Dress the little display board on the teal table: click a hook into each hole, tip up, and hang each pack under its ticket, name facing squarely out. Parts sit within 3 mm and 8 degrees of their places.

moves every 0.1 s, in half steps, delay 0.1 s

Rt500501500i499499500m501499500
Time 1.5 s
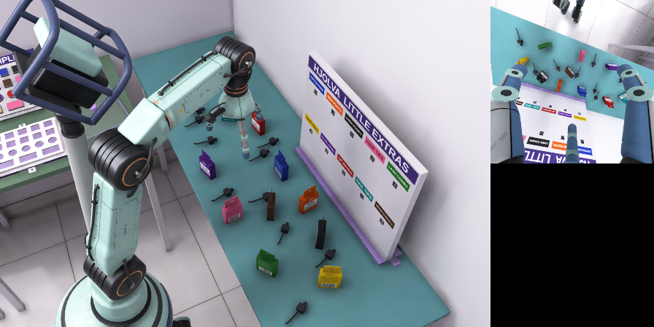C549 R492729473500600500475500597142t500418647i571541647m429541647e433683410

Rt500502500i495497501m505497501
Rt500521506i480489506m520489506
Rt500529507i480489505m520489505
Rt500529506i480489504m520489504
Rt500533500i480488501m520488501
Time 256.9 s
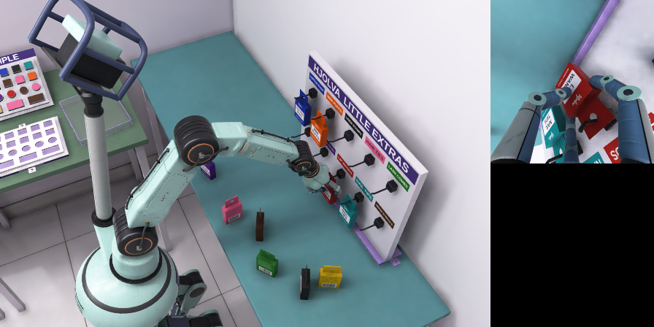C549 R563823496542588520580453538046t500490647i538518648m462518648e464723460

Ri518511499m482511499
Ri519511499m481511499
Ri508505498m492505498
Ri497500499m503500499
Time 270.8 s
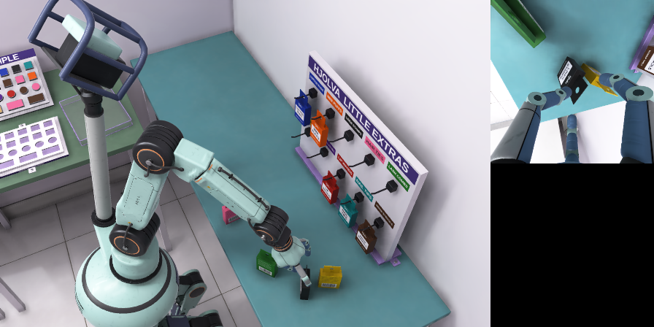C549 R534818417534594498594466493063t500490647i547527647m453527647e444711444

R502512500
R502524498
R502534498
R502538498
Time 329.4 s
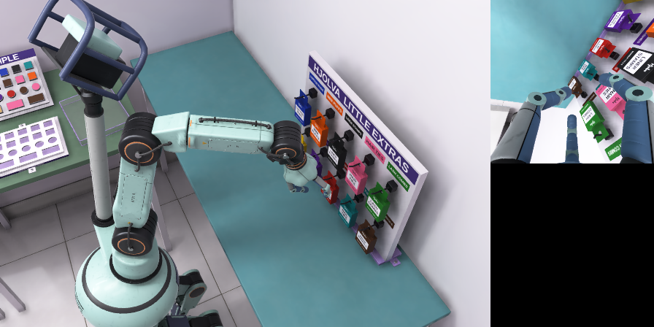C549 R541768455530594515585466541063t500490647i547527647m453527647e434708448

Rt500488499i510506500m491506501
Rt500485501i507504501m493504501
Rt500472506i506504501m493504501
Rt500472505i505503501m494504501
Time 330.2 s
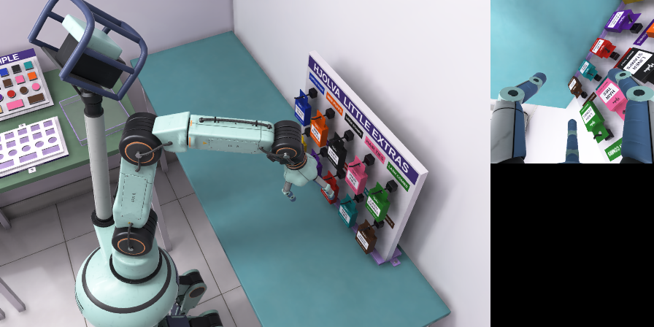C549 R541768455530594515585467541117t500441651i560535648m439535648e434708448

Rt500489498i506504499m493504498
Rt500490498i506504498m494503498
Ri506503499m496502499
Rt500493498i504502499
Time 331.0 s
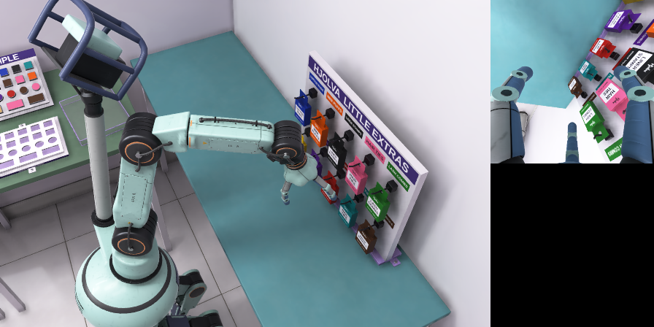C549 R541768455530594515585467541132t500430649i566538648m434538648e434708448

Rt500529502m507496501
Rt500529499i494496500m507496500
Rt500529496i494496500m507496500
Rt500527493i493496499m506496499
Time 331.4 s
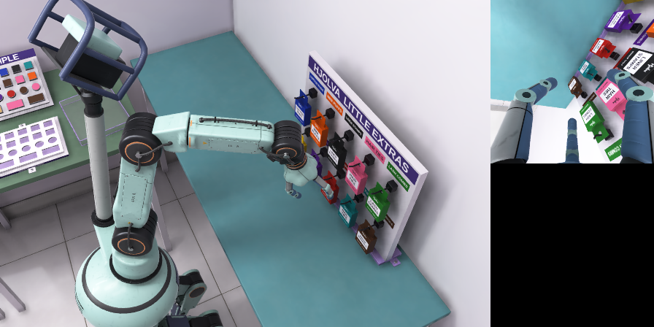C549 R541768455530594515585467541092t500469653i558533648m443533649e434708448

Rt500517495i494497499m506497499
Rt500508497i494497498m506497498
Ri495497499
Ri497498499
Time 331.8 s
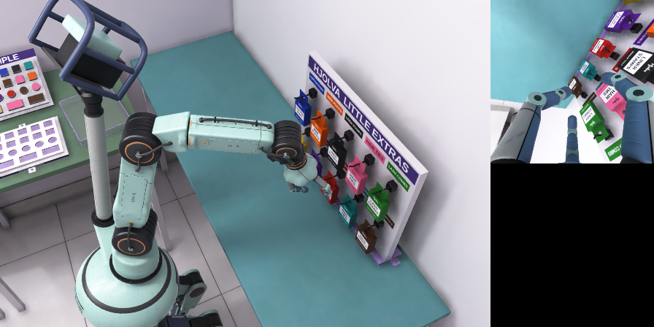C549 R541768455530594515585467541067t500490647i550529647m451529647e434708448

Rm501499500
R500504500
R500518498500500498500
R500538500
R513568506501500496500
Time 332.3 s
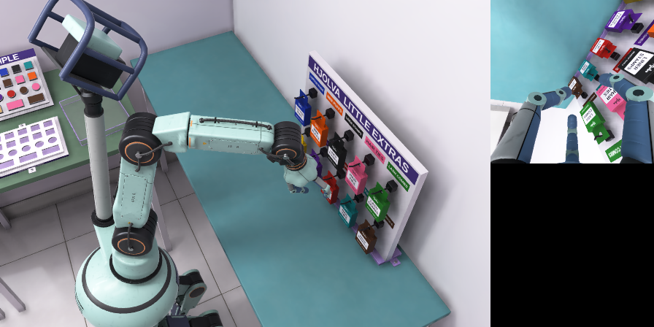C549 R541769455530594515585466541063t500490647i547527646m453527647e434708448

R528596514503500493500
R537616519503500493500
R541624520503502493500
R541624520503502493500
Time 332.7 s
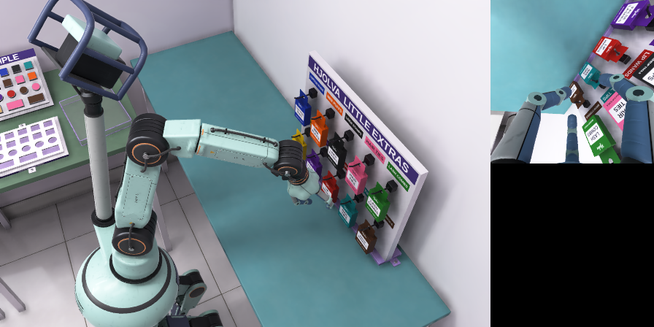C549 R546789457534593516583463541063t500490647i547527646m453527647e440710448

R542622522503500493500
R546614524503500492500
R548600523503502492500
R544564522503502493500
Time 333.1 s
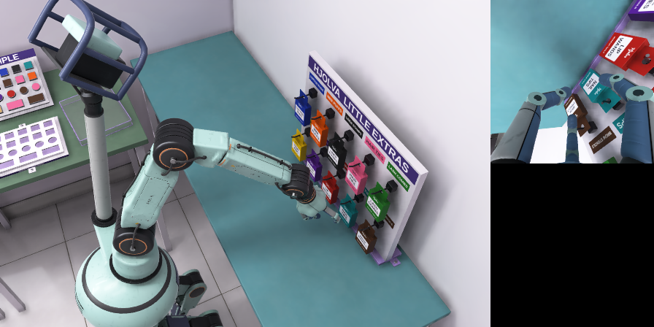C549 R554812461537591518582459539063t500490647i547527646m453527647e455716450

R537526517
R520506509502500498500
hold
R500500500
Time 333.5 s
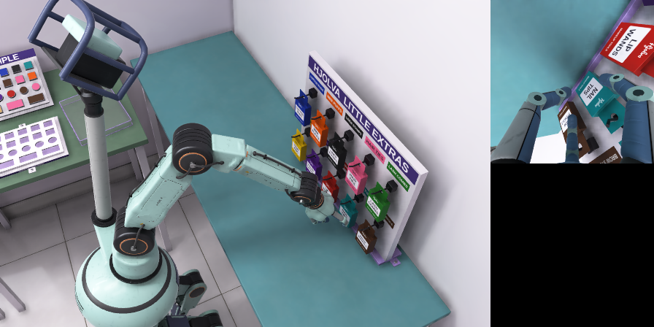C549 R563823465540589519581455538063t500490647i547527646m453527647e463721451

hold
hold
R509500505
R518500510
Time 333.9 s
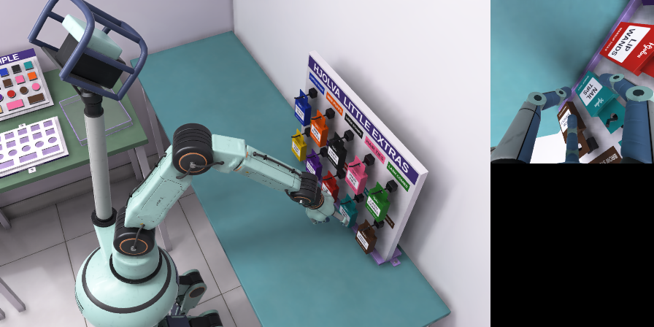C549 R563823465541589519581455538063t500490647i547527646m453527647e463721451

R522500513
R524500513
R524500513
R524500513
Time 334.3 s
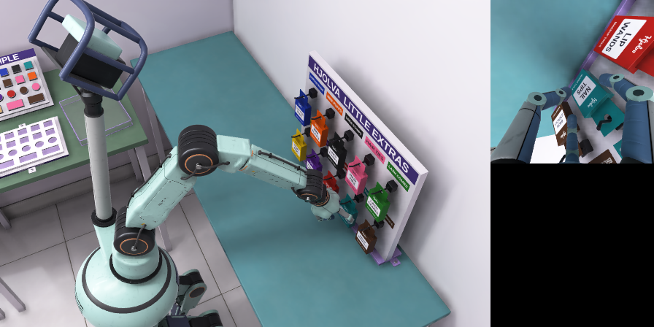C549 R568824468541589519581455538063t500490647i547527646m453527647e466723451

R522498513
R522500511
R517500508
R513500506
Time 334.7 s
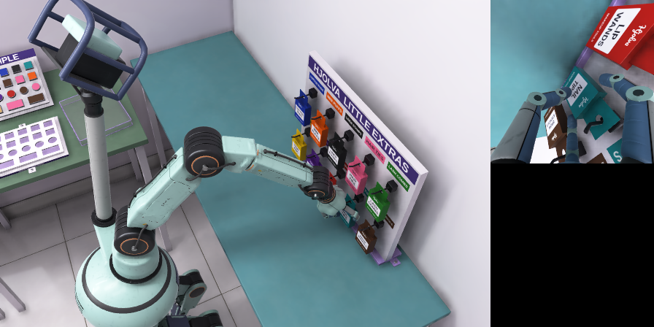C549 R573823471541589519581455538063t500490647i547527646m453527647e470726452

R507500505
hold
hold
hold
Ri485491500m515491500
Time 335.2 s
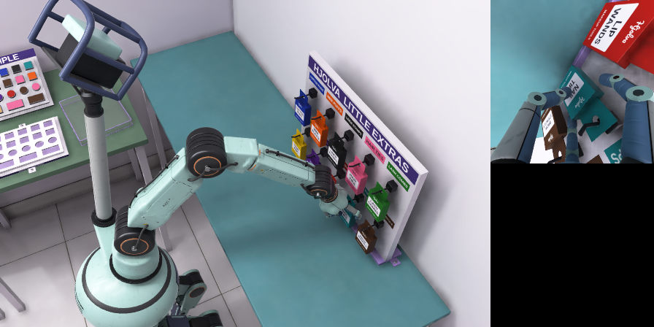C549 R574823471541589519581455538063t500490647i547527646m453527647e471727453

hold
Ri486492500m513492500
Ri487494499m513494499
Ri484494498m517494498
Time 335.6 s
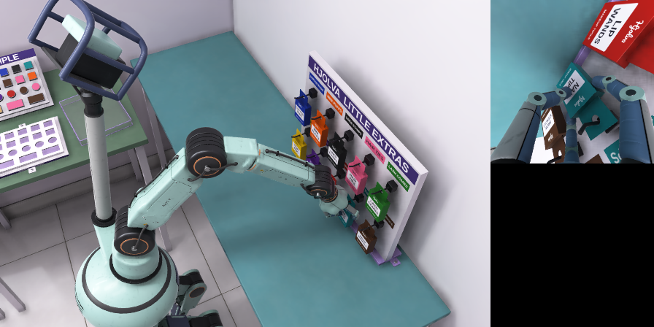C549 R574823471541589519581455538048t500490647i538520647m461520647e471727453

Ri484495498
R500502500i485496498
Ri485497498
Rm516496497
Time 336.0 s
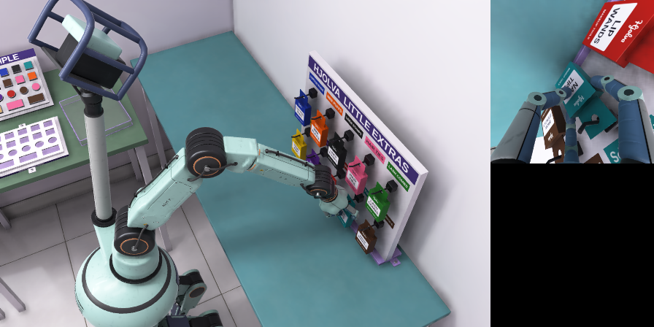C549 R574823471541589519581455538047t500490647i538519648m462518648e471727453

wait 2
R500500500
R500498500
R500496500
R500494500
hold
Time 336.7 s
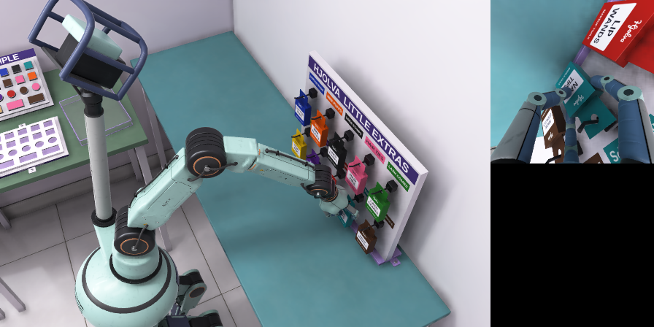C549 R574823471541589519581455538046t500490647i538518648m462518648e471726453

R500498500
hold
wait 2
R500500500499498496500
R500502498499496494500
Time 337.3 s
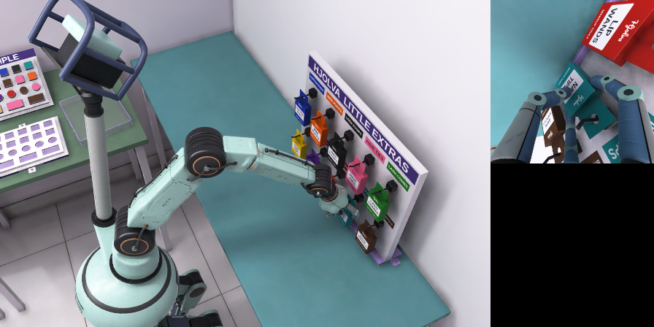C549 R574822471541589519581455538046t500490647i538518648m462518648e470726453

R500502498499496492500
R502502498499496490500
R500502498499496490500
R499500496499498492500
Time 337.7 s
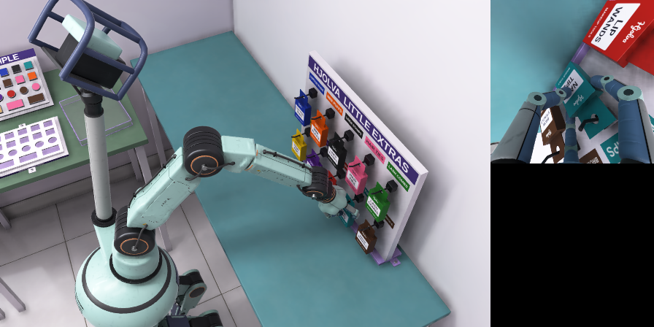C549 R574822471546587520576450541046t500490647i538518648m462518648e469725453

R500504498
R502506500
R500506502
hold
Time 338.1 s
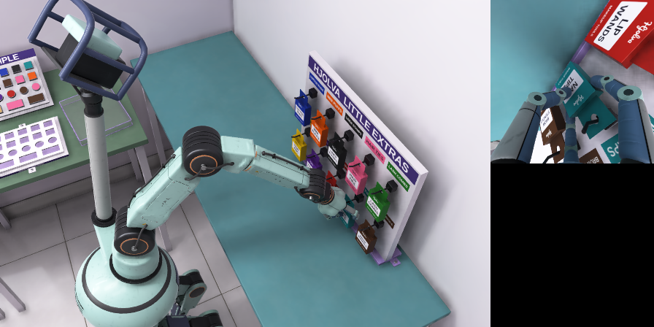C549 R575823471548585520575448542046t500490647i538518648m462518648e469725452

hold
hold
Ri510506500m490506500
Ri517510499m483510499
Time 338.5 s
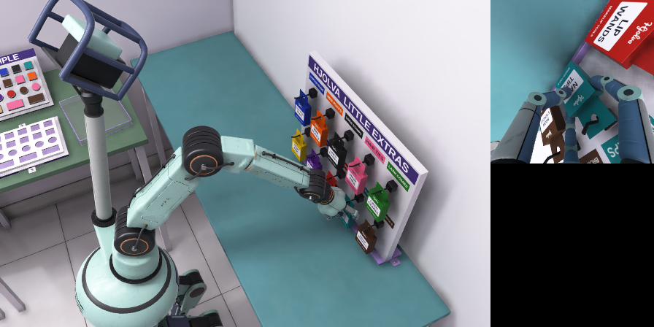C549 R574823471548585520575448542046t500490647i538518648m462518648e469725452

R500500500500498500500i519511499m481511499
Ri511507499m489507499
Ri499501499m502502499
Ri493499500m507499500
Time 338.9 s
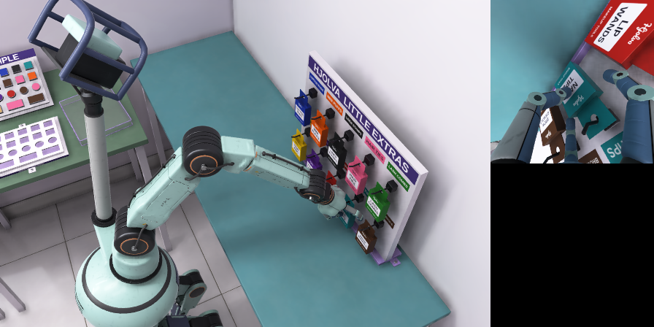C549 R574823471548585520574448542073t500490647i555529647m445528647e469725452

Ri493498500m507499500
Rm504499500
hold
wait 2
R491492495
